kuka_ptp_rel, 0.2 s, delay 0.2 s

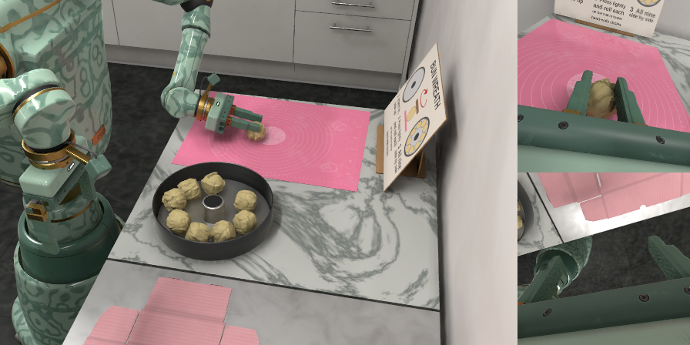R joints 16 114 -4 122 144 -99 57, 342 -418 308, 0 0 -100, 0 -100 0, 110. L joints 60 50 -119 115 -8 -105 -23, 454 254 46, 97 9 -22, 9 -100 0, 30. Torso joints 333. Base. Camera 794 -999 964, -20 74 -64, 97 26 0

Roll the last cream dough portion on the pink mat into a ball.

R: PTP_REL {A1 0.18, A2 0.06, A3 -0.07, A4 0.07, A5 0.09, A6 -0.03, A7 0.03}
L: PTP_REL {A1 2.77, A2 -1.14, A3 -0.12, A4 -5.08, A5 -0.42, A6 6.07, A7 -0.23}
L: GRIP(30.1)
